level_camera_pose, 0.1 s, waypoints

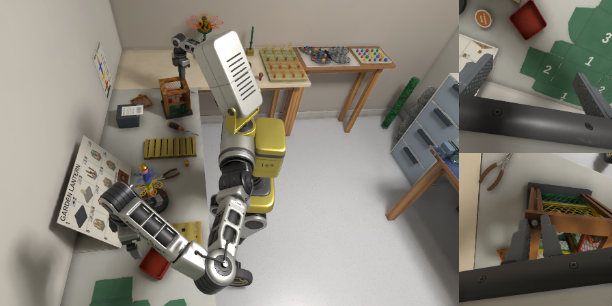R -225 937 1390, 0 100 0, 63 0 -78, 16. L -233 786 347, 0 100 0, 29 0 -96, 110. Base. Camera 1925, 4 76 65, 100 -5 0
R444734597500600500563500422016 L442696337500600500529500404110 B500500500

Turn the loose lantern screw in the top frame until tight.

R444735597500600500562500422016
